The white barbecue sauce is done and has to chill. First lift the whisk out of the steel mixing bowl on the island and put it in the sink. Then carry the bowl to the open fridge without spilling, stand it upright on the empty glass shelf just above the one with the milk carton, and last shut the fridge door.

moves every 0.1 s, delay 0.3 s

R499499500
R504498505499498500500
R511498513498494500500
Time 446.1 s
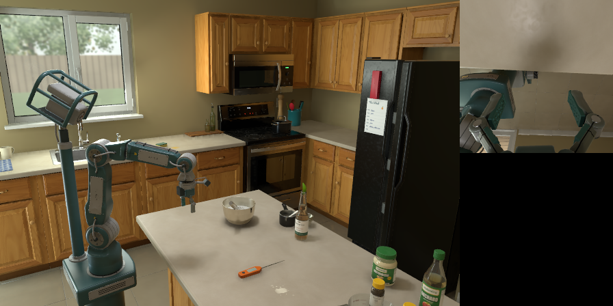C516 R456660592500600501559501419070

R519499523496490500500
R527499532494487500500
R530499538493485500500
R531500541493484500500
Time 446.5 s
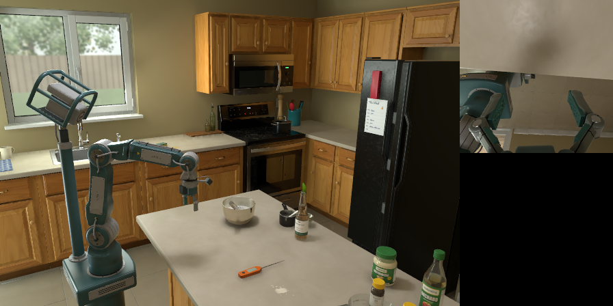C516 R459660596499600498564499423070

R529500541493485499500
R528501542493485499500
R527502542493485499500
R527502543493486499500
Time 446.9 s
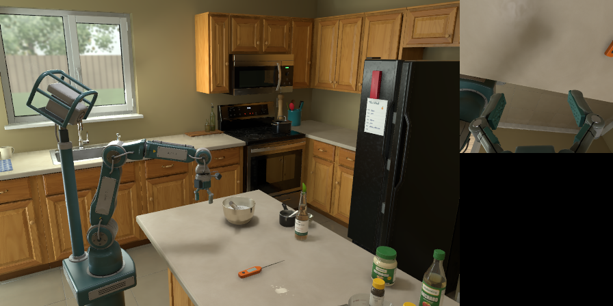C516 R473660613501599487580492440070

R526502543493486499500
R525504544493486498500
R523504544494487498500
R522504543494487498500
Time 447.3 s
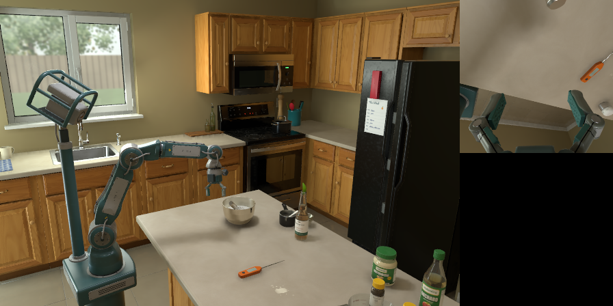C516 R485661632505597477591485460070

R519504536494489498500
R513503526495492499500
R507501515498495499500
R502499505
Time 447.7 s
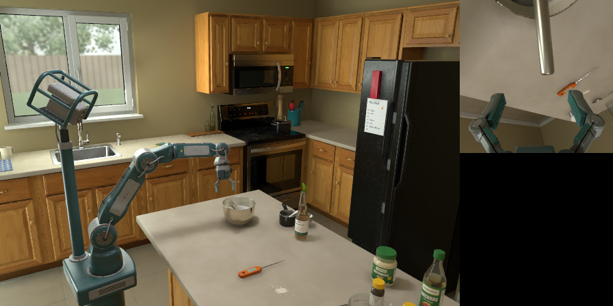C516 R495664651513594469596480481070

hold
hold
hold
hold
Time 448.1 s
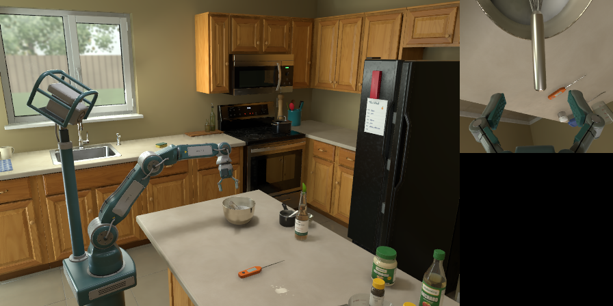C516 R498665657516593467597479488070

R499498498
R499497498
hold
hold
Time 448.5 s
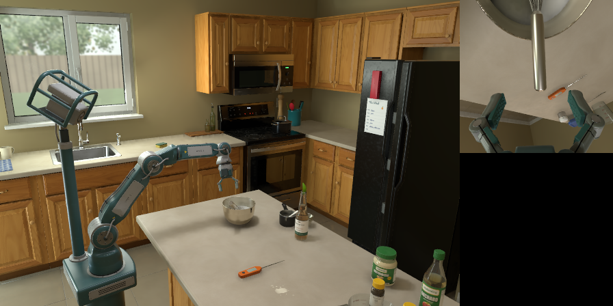C516 R498664657516593467597479487070

hold
R502506497
R504514496
R506522494
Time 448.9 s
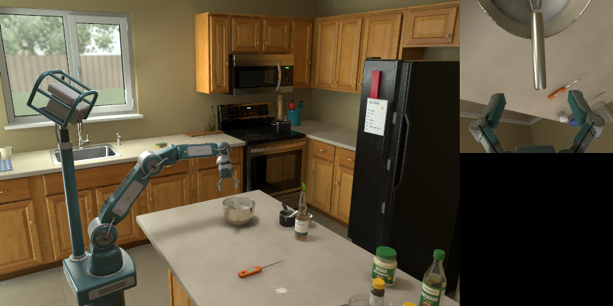C516 R498664657516593467597479487070

R507525493500499500500
R507525492
R505522492
R503517493
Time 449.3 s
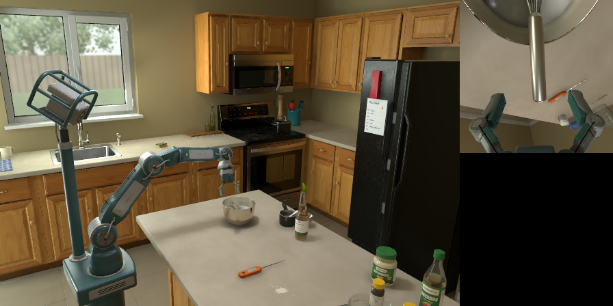C516 R500673655516593467597479488070

R502513494
R501507496
hold
hold
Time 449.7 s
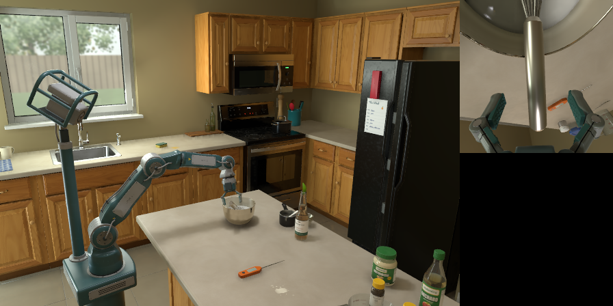C516 R502682652516593467597479488070

hold
R499498499500500500460
R499498499500500500460
R499499499500500500460
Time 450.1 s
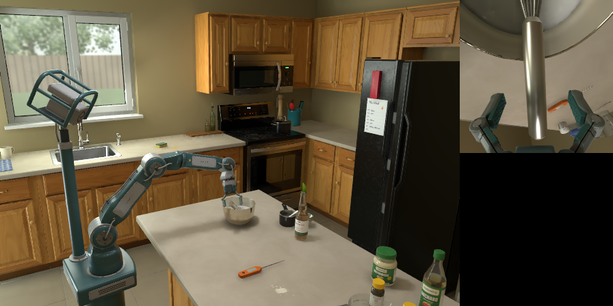C516 R502683652516593467597479488070

R499499500500500500460
R499498500500500500461
hold
hold
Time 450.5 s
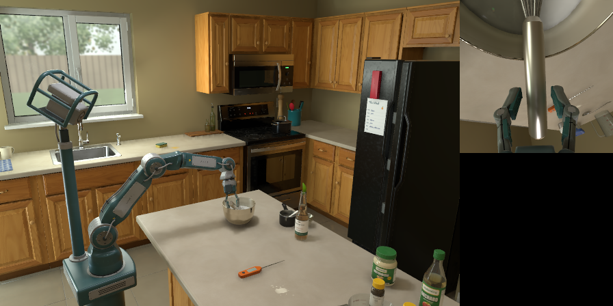C516 R502683652516593467597479488027

R499499499
R499494498
R498485497
R498476496
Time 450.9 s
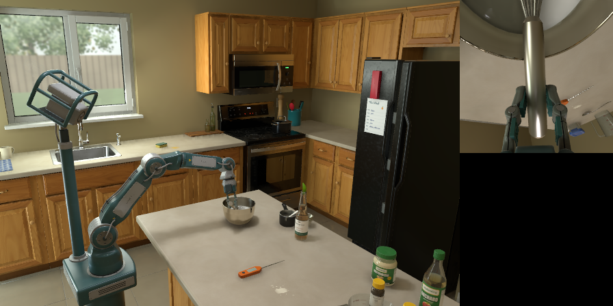C516 R502683652516593467597479488020

R498471495
R497469494
R497467494
R497467495
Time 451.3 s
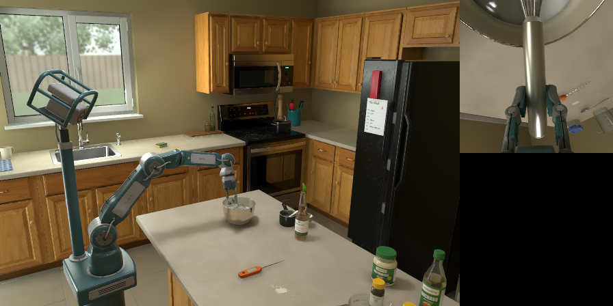C516 R502674651516593467597479488020

R498467495
R498469495
R498474496
R498483498
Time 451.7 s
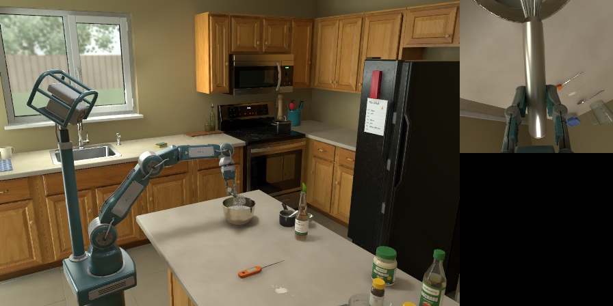C516 R501662649516593467597479488020

R499492498
hold
hold
hold
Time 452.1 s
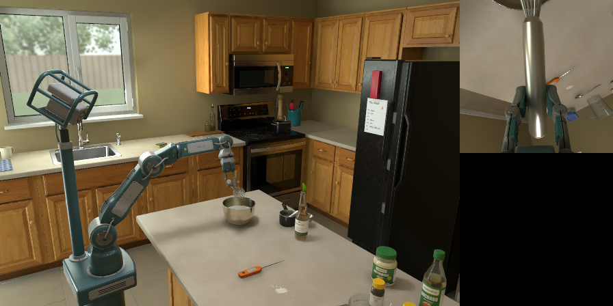C516 R501653648516593467597479488020

hold
R499498500
hold
hold
